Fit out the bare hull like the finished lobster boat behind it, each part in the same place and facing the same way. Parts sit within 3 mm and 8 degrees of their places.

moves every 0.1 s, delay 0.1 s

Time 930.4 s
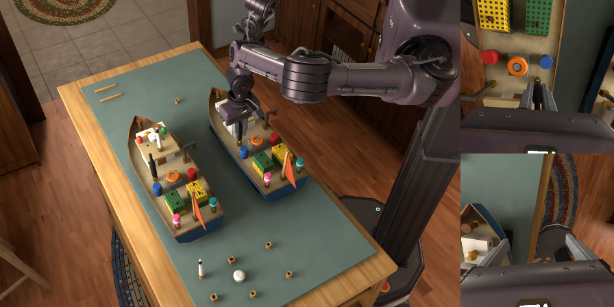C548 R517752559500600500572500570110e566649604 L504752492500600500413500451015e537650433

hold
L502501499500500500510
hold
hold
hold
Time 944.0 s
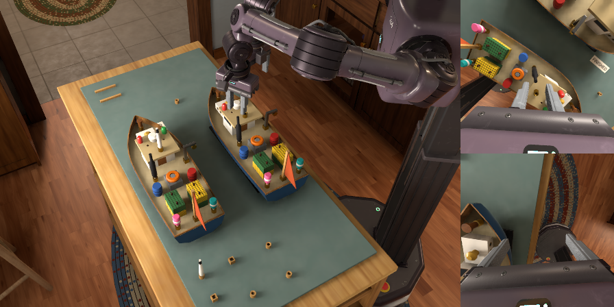C548 R517752559500600500572500570110e566649604 L502727488500600500414500552032e545635428

L496506447e512503468
L495506447e513504471
L494506447e513505474
L493506447e512505477
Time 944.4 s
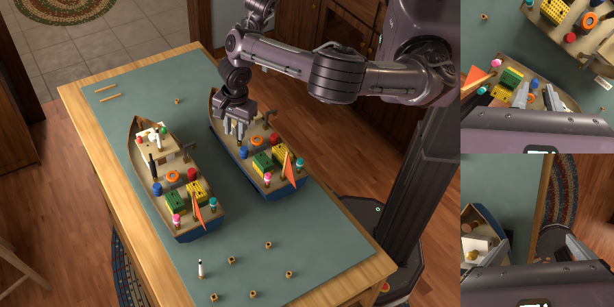C548 R517752559500600500572500570110e566649604 L499730465500600500415500552032e551637413

L492506448e511505481
L490506449e510507483
L489506449e507513484
L488506449
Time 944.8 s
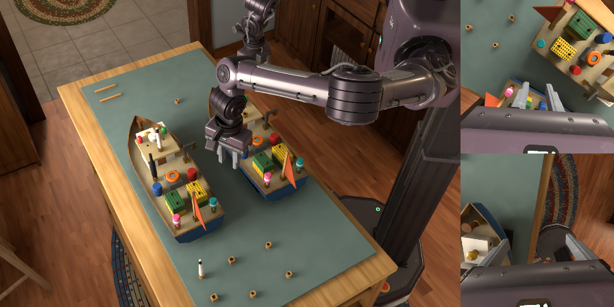C548 R517752559500600500572500570110e566649604 L495732442500600500415500552032e557641403

L488506449
L486506450
L486509452e496514498
L486513455
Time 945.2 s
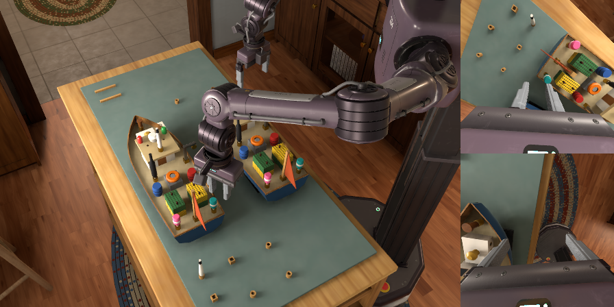C548 R517752559500600500572500570110e566649604 L489735419500600500415500552032e558646400

L486520457e488517506
L485525459e484524509
L486527464e483525512
L489524470e483521515
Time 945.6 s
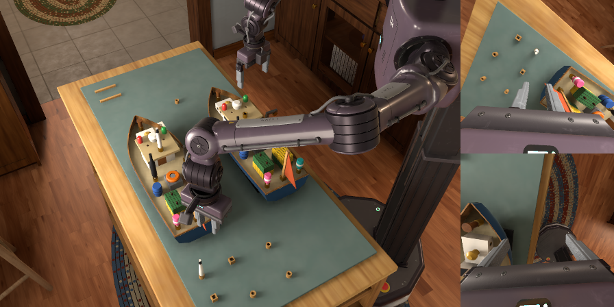C548 R516752559500600500572500570110e566649604 L482744400500600500414500552032e553655402

L491517479e484517517
L495512487e488516513
L498507493
L500504496
